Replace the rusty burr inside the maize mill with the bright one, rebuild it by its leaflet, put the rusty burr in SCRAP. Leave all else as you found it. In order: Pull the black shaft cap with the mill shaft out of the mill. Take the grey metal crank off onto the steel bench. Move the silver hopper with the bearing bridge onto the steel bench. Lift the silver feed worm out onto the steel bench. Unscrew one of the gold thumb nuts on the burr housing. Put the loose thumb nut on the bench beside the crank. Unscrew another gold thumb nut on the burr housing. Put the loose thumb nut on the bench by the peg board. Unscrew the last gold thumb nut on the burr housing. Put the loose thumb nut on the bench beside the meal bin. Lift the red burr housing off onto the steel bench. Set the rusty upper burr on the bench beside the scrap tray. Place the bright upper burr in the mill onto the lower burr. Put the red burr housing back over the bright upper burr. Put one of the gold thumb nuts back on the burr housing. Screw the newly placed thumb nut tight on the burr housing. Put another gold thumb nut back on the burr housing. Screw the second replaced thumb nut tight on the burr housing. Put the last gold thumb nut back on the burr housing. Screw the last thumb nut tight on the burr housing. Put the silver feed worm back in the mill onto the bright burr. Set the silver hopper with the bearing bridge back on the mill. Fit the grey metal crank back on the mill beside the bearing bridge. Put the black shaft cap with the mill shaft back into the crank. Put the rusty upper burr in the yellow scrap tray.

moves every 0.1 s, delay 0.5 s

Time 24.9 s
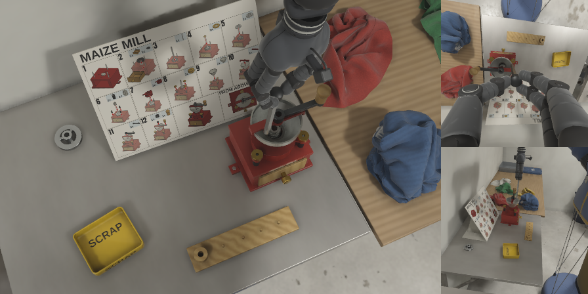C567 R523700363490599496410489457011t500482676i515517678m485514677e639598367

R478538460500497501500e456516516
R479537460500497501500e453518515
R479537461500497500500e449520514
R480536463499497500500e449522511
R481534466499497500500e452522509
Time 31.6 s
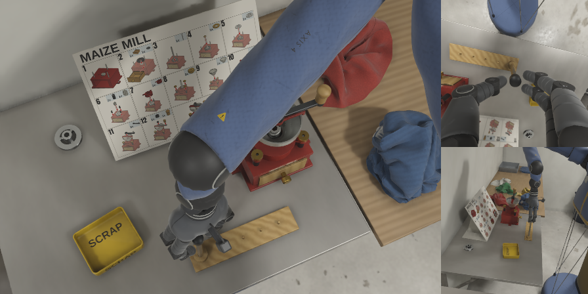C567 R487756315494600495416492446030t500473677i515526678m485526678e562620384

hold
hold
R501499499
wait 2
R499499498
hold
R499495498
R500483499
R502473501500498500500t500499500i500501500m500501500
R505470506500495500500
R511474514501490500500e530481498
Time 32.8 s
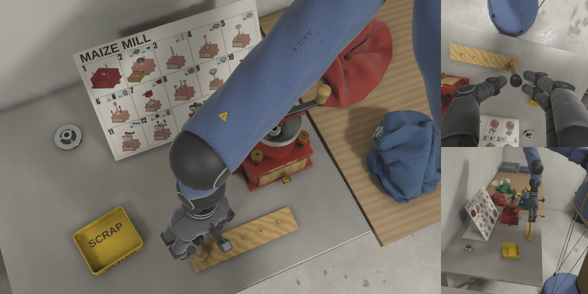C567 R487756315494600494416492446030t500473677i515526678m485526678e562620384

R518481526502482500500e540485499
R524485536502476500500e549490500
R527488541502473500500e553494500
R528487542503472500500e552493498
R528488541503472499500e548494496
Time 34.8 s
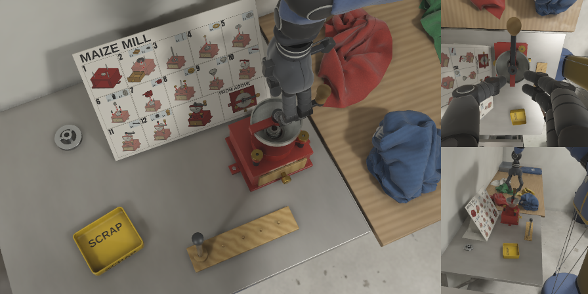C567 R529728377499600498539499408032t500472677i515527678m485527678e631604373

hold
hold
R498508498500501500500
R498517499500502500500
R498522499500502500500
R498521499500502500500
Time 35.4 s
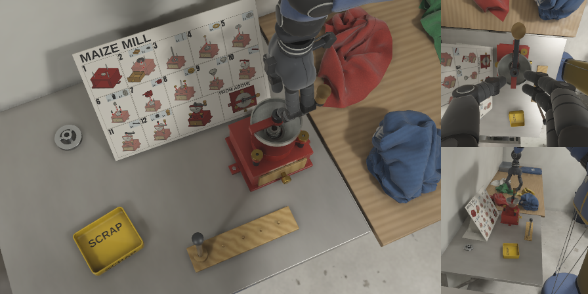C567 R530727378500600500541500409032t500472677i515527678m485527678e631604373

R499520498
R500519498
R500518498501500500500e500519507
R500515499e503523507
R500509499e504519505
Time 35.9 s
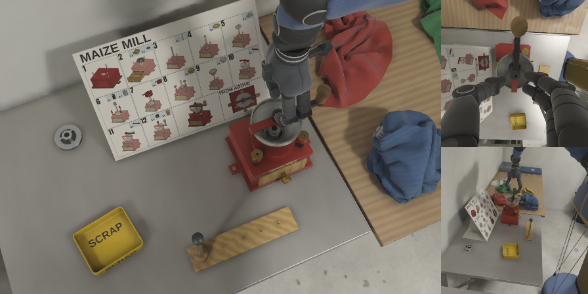C567 R529736378500600499538499408032t500472677i515527678m485527678e628609376

hold
hold
Rt500505500i500496500m500496500
Ri500495500
Rt500506500i500495500m500496500
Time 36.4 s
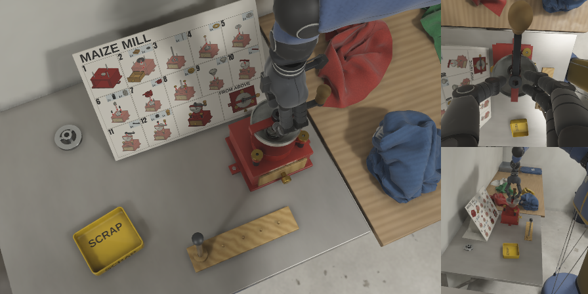C567 R529745378500600500538500408032t500472677i515527678m485527678e627615379

Rt500506500i500495500m500496500
Rt500505500i500495500m500496500
Rt500506500i500495500m500496500
Rt500500499i500495500m500501500
Rt500513495i500491497m500491497
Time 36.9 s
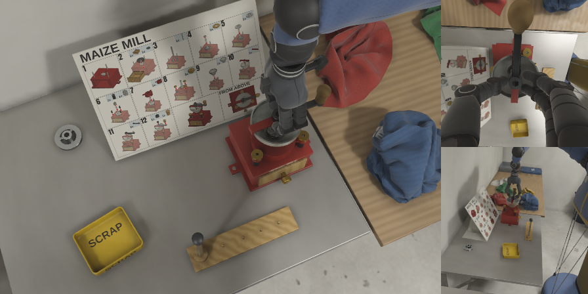C567 R529745378500600500538500408024t500477677i515523678m485523678e628617379

Rt500524488i500482492m500482493
Rt500529485i500479490m500478491
Rt500523489i500483492m500482493
Ri500482493
Rt500522490
hold
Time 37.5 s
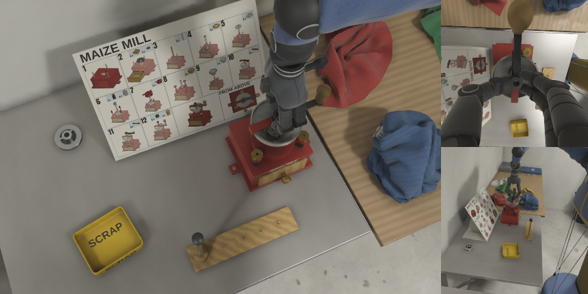C567 R529745378500600500538500407016t500481677i515519678m485521678e628617379

hold
R499488498
R497478498500499500500
R488478495500495499500t500523489i500480491m500480492
R478485491501489498500t500525488i500478490m500479492
R463492488501482497500t500528486i500476489m500476490e455486507
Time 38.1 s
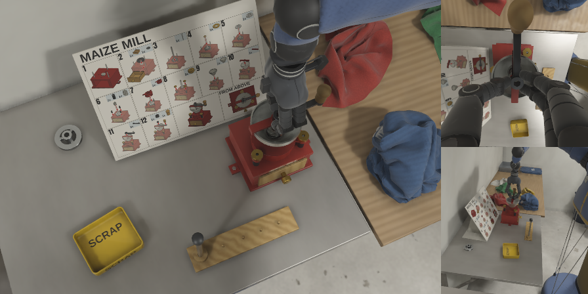C567 R529745378500600500538500407014t500483676i515519678m485521678e628617379

R451496486501476497500t500530484i500474488m500474489e440485507
R445498484501473496500e432487506
R445499482501472496500e431491504
R446499482501473497500e433492500
R448500483501474497500e436493497
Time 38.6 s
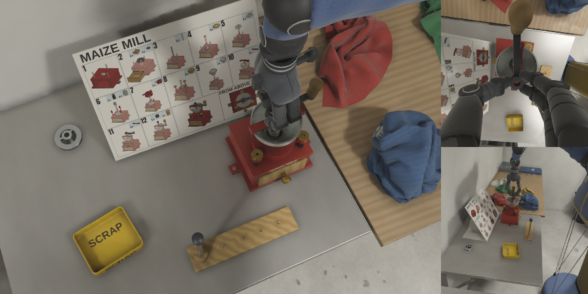C567 R523737376501600501548500412014t500483676i515519678m485521677e623613379

R459508486500478498500e446501497
R470518490500484498500
R484529495500492499500
R494536497
R500540499
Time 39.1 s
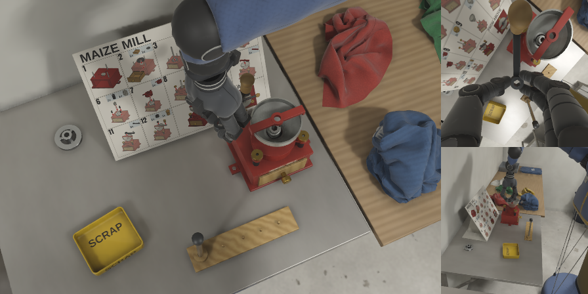C567 R495738368507600503583496445014t500483676i515518678m485521677e588606381

R501541498e491528508
R500540498e490527507
R499539498e491528507
R499539499e493530507
R500540499e492531506
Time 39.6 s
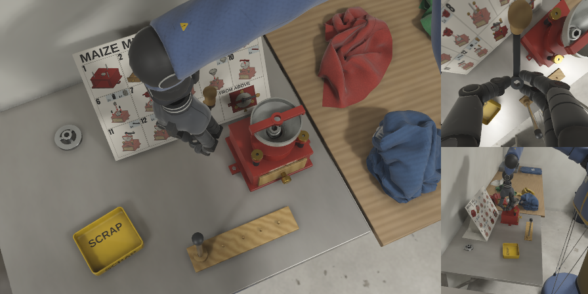C567 R483752365510599504592493462014t500483676i515518678m485520677e567611382

R501540498e492530505
R500539498e493532505
R500537498e500543507
R499532499e505542507
R501524499
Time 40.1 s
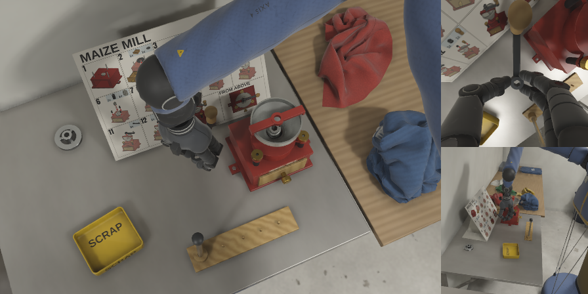C567 R483774365510599504592493462014t500483676i515518678m485520677e562626385

R500514499t500523489i500480491m500480492
R499504498501500501500t500508497i500493497m500493498
Rt500499500i500501500m500501500
Rt500497500i500502500m500501500
Rt500496501i500502500m500502500
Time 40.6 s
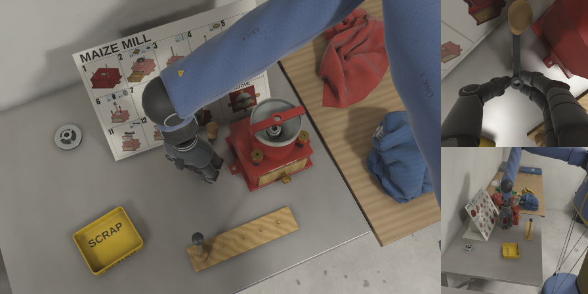C567 R484794365509599504592493462014t500483676i515518678m485521677e559644388

Rt500495501i500503500m500503500
Rt500489502i500505500m500506500
Rt500487502i500505499m500506500
Rt500486502m500505500
Rt500487502i500501499m500499500
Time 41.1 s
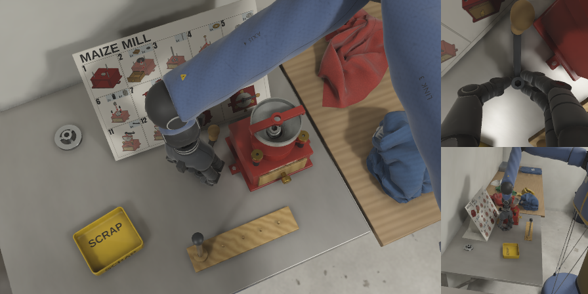C567 R484796365508600505592494462018t500482675i515522679m485524678e560648388

R500501499500500500500t500488502m500497500
R500499499497500504500i500499500
R501498499495500508500t500492503
R502498500496500506500
R501499499t500499501
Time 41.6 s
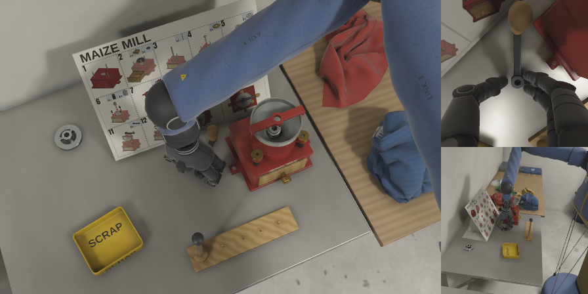C567 R484796365508600505592494462031t500475675i515527678m485530678e560648388

R499502498t500505499
R499505498t500507499
R500505498500500500500t500508499
Rt500508499
Rt500511497i500493498m500493498
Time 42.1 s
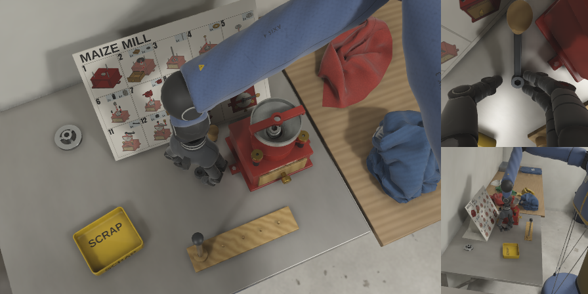C567 R484795365500600500593500463040t500464678i515526678m485527678e569649390

Rt500521492i500484495m500484495
Rt500523491i500481494m500481494
Rt500513495i500488497m500487497
R500499499t500506499i500494500m500493500
R500488499t500500501i500498501m500498501
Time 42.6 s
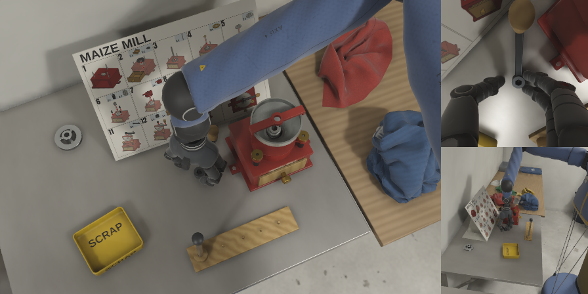C567 R483796365499600500593501462033t500471677i515526677m485526677e569650390

R500475499t500495502i500503502m500503502
R500461499t500493502i500505501m500504501e509475499
R500455498e510469498
R499453498i500507501m500506501e509470497
R500455499e508472496
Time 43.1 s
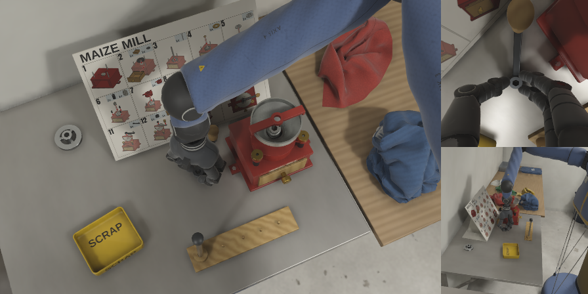C567 R484796365500600500593500462016t500480674i515518676m485518676e569650390

R500463499
R499481499i500501500m500502500
hold
hold
R500485498
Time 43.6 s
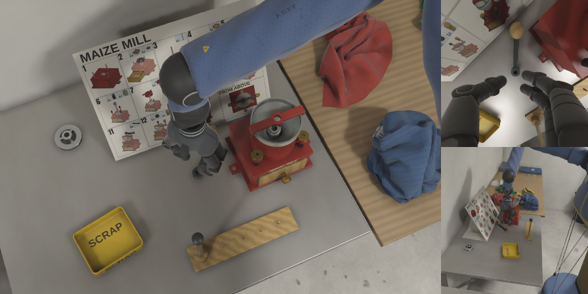C567 R484776365500600500593500462029t500473676i515524678m485524678e573637389

R501471498t500495500i500505500m500504500
R503459499500502500500t500487500i500513500m500513500
R508456501500504500500t500479500i500521500m500521500e519476495
R514452503500507500500t500475500i500526500m500526500e525472493
R522454505500511499500t500473500i500528500m500528500
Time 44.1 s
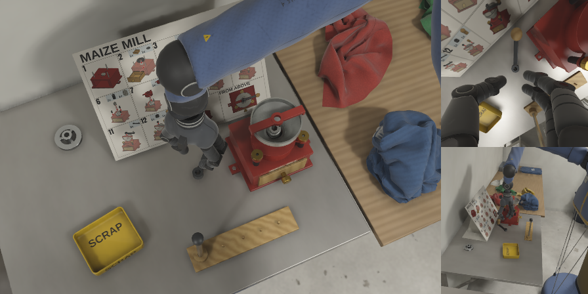C567 R484769365500600500593500462031t500472676i515526678m485526678e575631388

R531464508500516499500t500474500i500526500m500526500
R540475510499521499500
R547487512499525499500e552500496
R550495513500526499500
R551498513500526499500
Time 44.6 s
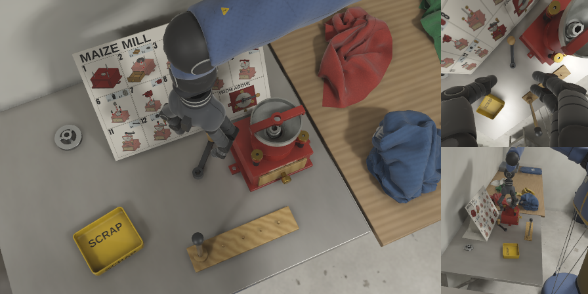C567 R488747366499600501590501455077t500449677i515549678m485549679e584618386

R550499513500526499500
R542499511500522499500e545509492
R531499507500516499500e533504492
R515499503500508499500e517503496
R504499500
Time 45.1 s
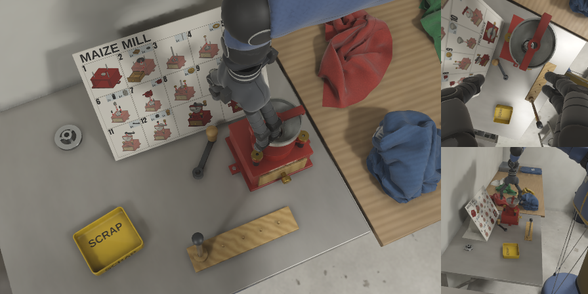C567 R511738373500600500564500423120t500428677i515570678m485570679e609615383

hold
hold
hold
hold
hold
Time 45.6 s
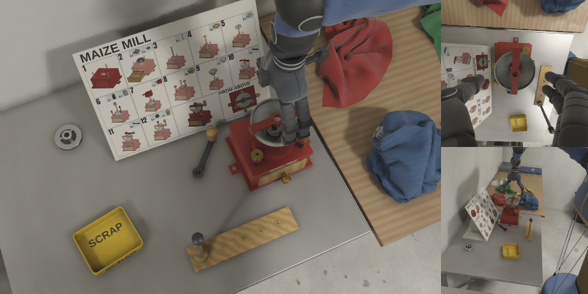C567 R528738377500600500539500408120t500428677i515570678m485570679e630619379

hold
hold
hold
R500508498
R500518497
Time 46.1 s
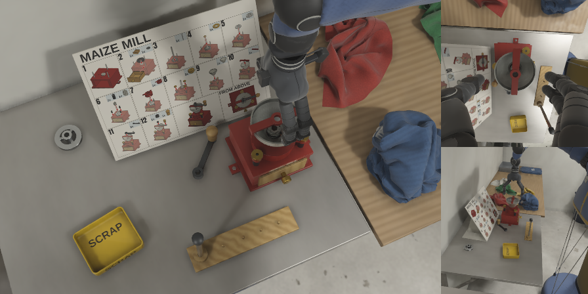C567 R528738378500600500539500408120t500428677i515570678m485570679e630618379

R500523497
R500521498
R500519498
R500516498e499510503
R500509498e500505501
hold
R499498499
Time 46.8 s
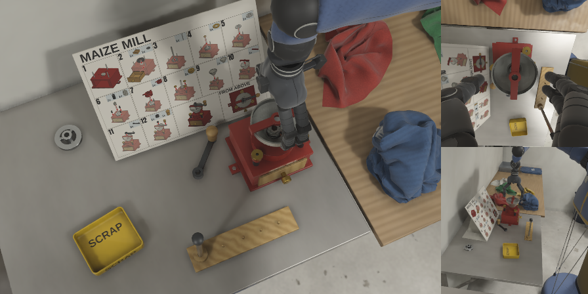C567 R528744377500600500539500408120t500428677i515570678m485570679e628622381

Rt500507500i500497500m500497500
R499499499500499500500t500508500i500496500m500496500
Rt500506500
Ri500496500m500496500
R500498498t500496500i500496500m500496500
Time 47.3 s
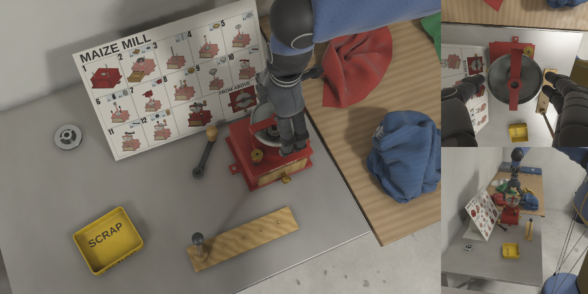C567 R528752377500600500539500408120t500428677i515570678m485570679e627626382

Ri500496500m500496500
Ri500496500m500496500
Ri500496500m500496500
Ri500496500m500496500
Rt500505500i500499500m500499500
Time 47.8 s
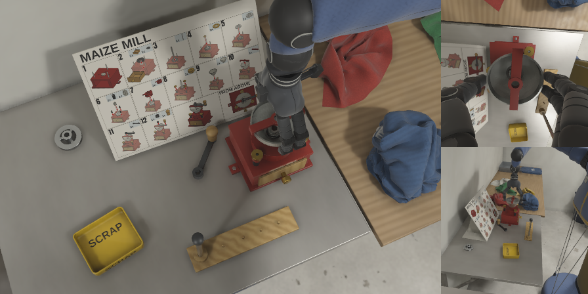C567 R528752377500600500540500408110t500433677i515565678m485565678e627626382

Rt500513500i500494500m500494500
Rt500521500i500487500m500488500
Rt500524500i500482500m500482500
hold
Rt500524499i500479499m500480499
Rt500525499
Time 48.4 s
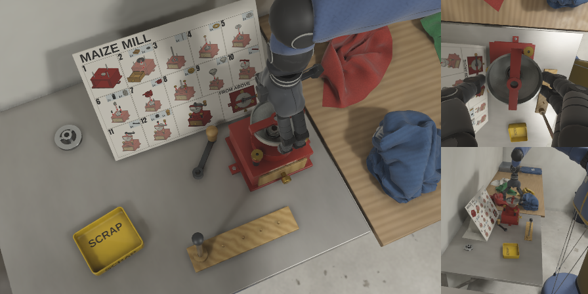C567 R528752377500600500540500408106t500433676i515562678m485562678e627626382

Ri500480499
R500497498
R500488498
R499477499
R496470498
R492469497
R480476494e484486501
R466484491e468487505
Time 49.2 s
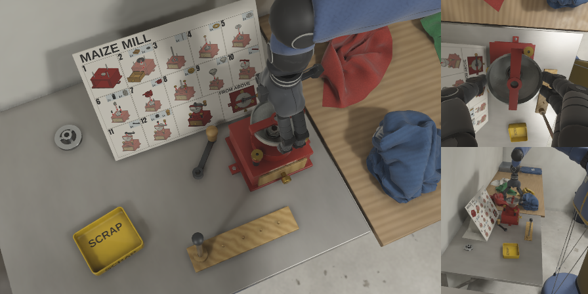C567 R528751377500600500540500408103t500435677i515561678m485560678e627625382

R454493488e455493509
R447499487e447496509
R445505486e444500509
R445507485e443504507
R446509485e445507505
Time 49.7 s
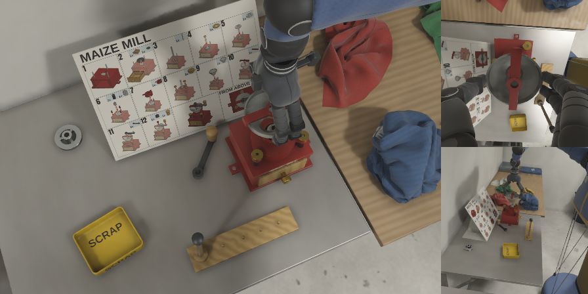C567 R523739376500600500540500408103t500435677i515561678m485560678e625619381

R446511485e444509503
R445511486e445510501
R446511487e446512499
R445512486e446513497
R446512486e448513495
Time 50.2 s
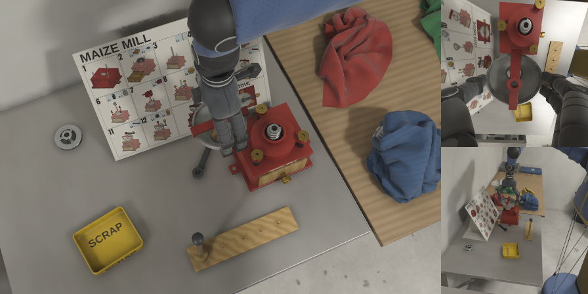C567 R492742369501600500540499408103t500435677i515560678m485560678e590617385

R446511486501501501500e447513492
R446511486e448514490
R445511486e449515488
R446513487e450516486
R447515487e450517484
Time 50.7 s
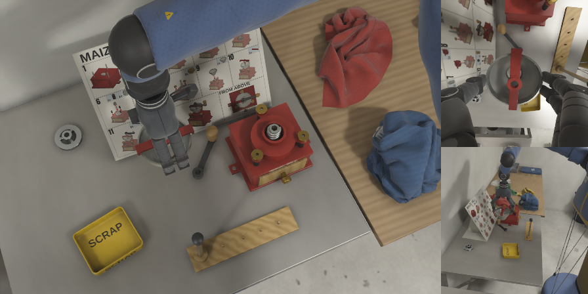C567 R463749362501600499540499408103t500435677i515560678m485560678e560622384

R448518487e450520482
R450521487e453522481
R451523488e454524479
R451525488e453526476
R452525488e456527475
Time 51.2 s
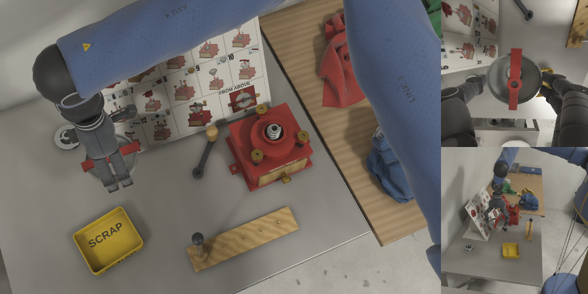C567 R434756356501600499539499408103t500435677i515560678m485560678e531629376

R455525489e459526474
R462522491
R476521494
R490519497
R499515500
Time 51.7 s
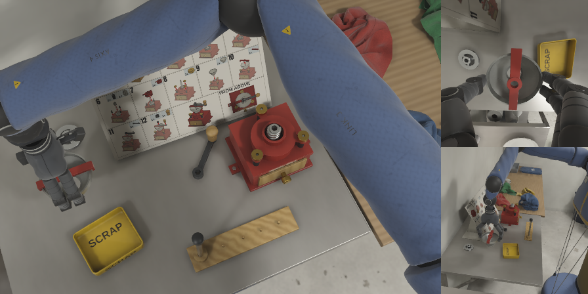C567 R411768350501600499539499408103t500435677i515560678m485560678e511638367

R501510501t500519500i500486500m500486500
R501505500t500506500i500495500m500495500
Rt500499500i500501500m500501500
Rt500498500i500502500m500502500
Rt500497500i500503500m500503500
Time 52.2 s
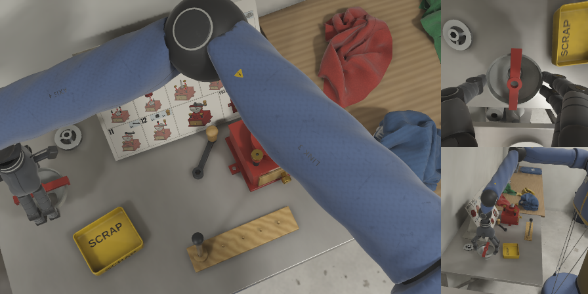C567 R397781347501600500539499408103t500435677i515560678m485560678e495651356

Rt500496500i500504500m500504500
Rt500493500i500509500m500509500
Rt500496500i500507500m500507500
Rm500505500
hold
hold
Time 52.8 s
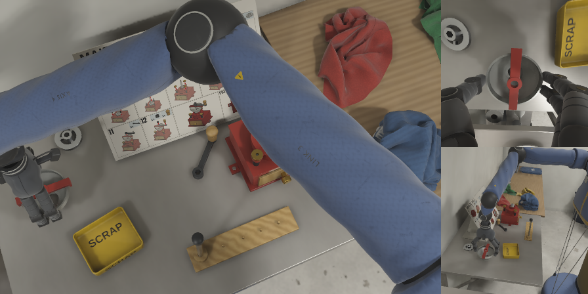C567 R397783347501600500539500408108t500432676i515563678m485563678e495652356

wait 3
R500486499t500512500i500492500m500492500
R501473499t500515500i500488500m500488500
R506466501i500488500m500488500
R515468501i500488500m500488500
R529475506i500488500m500488500e525480517
R541484509t500502500i500488500m500488500
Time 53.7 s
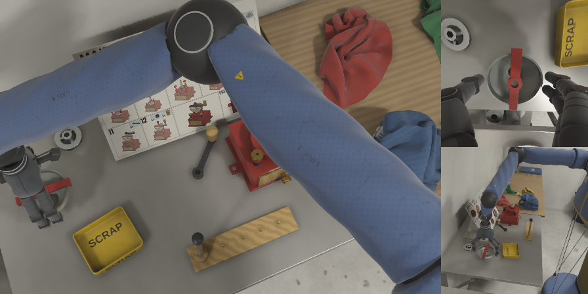C567 R397783347501600500539500408121t500427677i515570678m485571678e495652357

R549489511t500506500i500488500m500488500
R552490512t500508500i500488500m500488500
R553489511t500509500i500488500m500488500
R553489511t500512500i500488500m500488500e545488522
R553490511t500512500i500488500m500488500e546488520
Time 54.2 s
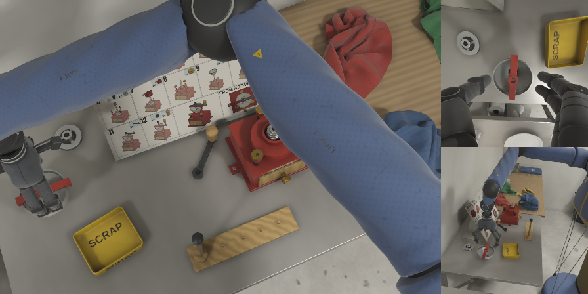C567 R403769348500600500539500408090t500442677i515554678m485554678e503641361

R552490511t500512500i500495500m500495500e546490518
R552490511t500512500i500495500m500495500e548492517
R553490511t500502500i500498500e549492515
R553489512t500507498i500492498m500491498e550492513
R552490511t500502500i500499500m500499500e550493511
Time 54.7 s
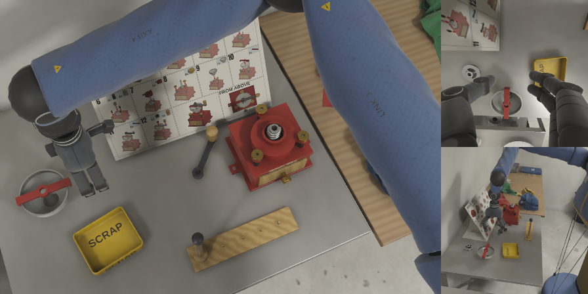C567 R433763356500600501539501408058t500454677i515535678m485535678e532633378

R553490511t500510498i500495498m500495498e551493509
R553489511t500501501i500503501m500503501e553493507
R552489511t500503500i500498500m500498500e553494505
R552490511t500499501i500503501m500503501e554495503
R552490512e555496501
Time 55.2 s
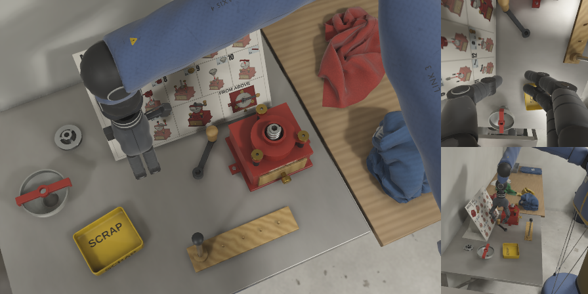C567 R458759362499600500539501408041t500465676i515528678m485528678e554628384

R552490511e557497499
R551490511e555497496
R553491511m500501500e556499494
R553492512e557501492
R550492511e555501490
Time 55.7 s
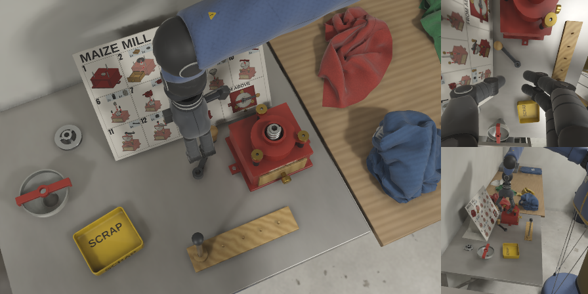C567 R486754368499600500539501408033t500471676i515526677m485526678e583624387

R542494508e545502490
R530495506
R515497503
hold
hold
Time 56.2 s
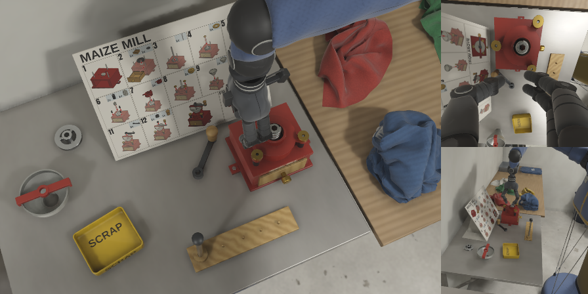C567 R514749375500600500539500408035t500470676i515528678m485528678e613622384

R499499498
hold
hold
hold
hold
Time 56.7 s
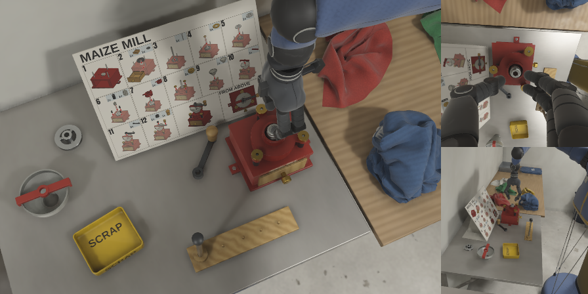C567 R528748378500600500539500408035t500470676i515528678m485528678e627623381

hold
hold
hold
R499498499
hold
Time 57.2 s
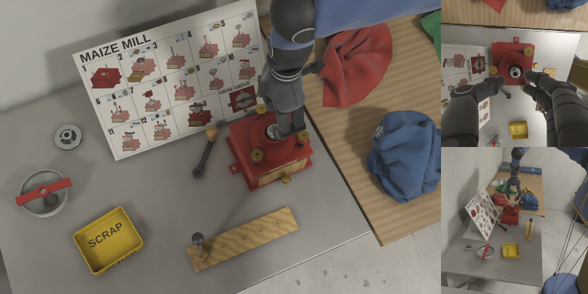C567 R528748378500600500539500408035t500470676i515528678m485528678e627623381

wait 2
R500508498
R500517498
R500522498
R500522498
R499519498e498511504
R499516498e498509503
R499508498
hold
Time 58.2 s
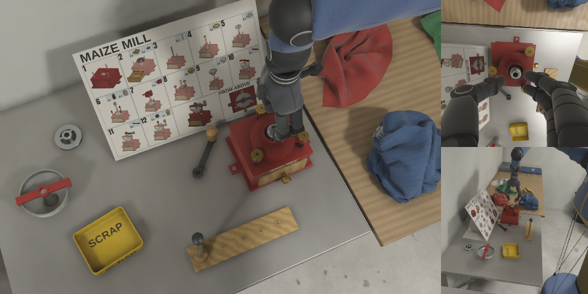C567 R528753378500600500539500408035t500470676i515528678m485528678e626626382

hold
R500499499t500504500i500497500m500496500
Ri500496500m500495500
Rt500504500
Rt500504500i500496500m500495500
